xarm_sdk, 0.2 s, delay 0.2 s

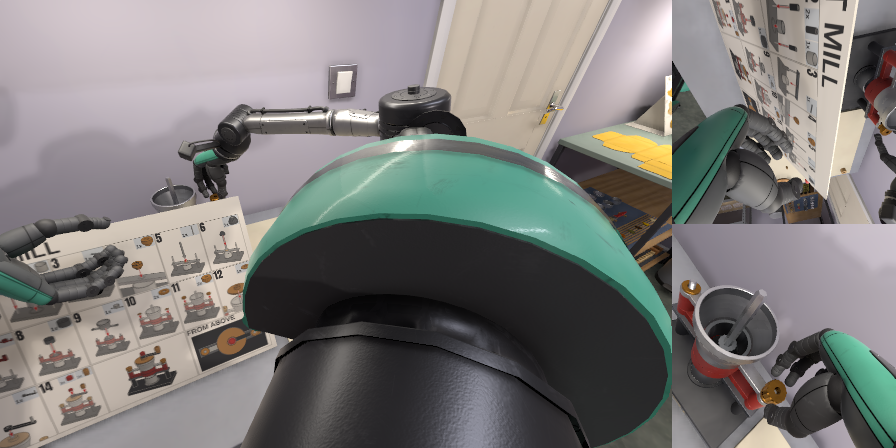R 482 -589 159, 3 0 -100, 94 -33 3, 29, tips 15 22 125, 26 67 126, 4 65 125, -10 41 64, -22 40 58. L 419 -286 283, -27 -95 -17, 1 -18 98, 30, tips 15 -24 124, 21 -69 126, 4 -69 125, -12 -70 122, -28 -72 109. Base. Head -73 38. Camera 44 -83 565, 20 -76 -62, -96 -29 4
right.set_servo_cartesian([482.2, -588.6, 159.1, 178.2, -0.9, 70.5])
right.set_gripper_position(256)
right.move_thumb(15.4, 21.9, 124.8)
right.move_index(26.0, 66.7, 126.0)
right.move_middle(3.8, 65.0, 125.2)
right.move_ring(-9.6, 40.9, 63.8)
right.move_little(-21.7, 40.3, 58.0)
left.set_servo_cartesian([419.2, -286.1, 283.4, 99.9, 3.5, -15.5])
left.set_gripper_position(263)
left.move_thumb(15.3, -24.3, 124.3)
left.move_index(20.9, -69.2, 125.6)
left.move_middle(4.1, -68.9, 125.4)
left.move_ring(-12.4, -69.8, 121.7)
left.move_little(-27.5, -72.0, 109.1)
base.move(0.0, 0.0, 0.0)
head.move(-73.3, 37.8)

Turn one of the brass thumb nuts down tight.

right.set_servo_cartesian([482.1, -589.0, 159.0, 178.2, -0.9, 70.5])
right.set_gripper_position(31)
right.move_thumb(11.3, 36.4, 122.8)
right.move_index(27.5, 54.5, 124.1)
right.move_middle(11.0, 59.9, 123.1)
right.move_little(-21.5, 40.3, 58.2)
left.set_servo_cartesian([419.3, -286.2, 283.4, 99.9, 3.5, -15.5])
left.set_gripper_position(264)
left.move_thumb(15.2, -24.4, 124.0)
left.move_index(20.9, -68.4, 125.1)
left.move_little(-27.5, -71.9, 109.1)
base.move(0.0, -0.1, 0.0)
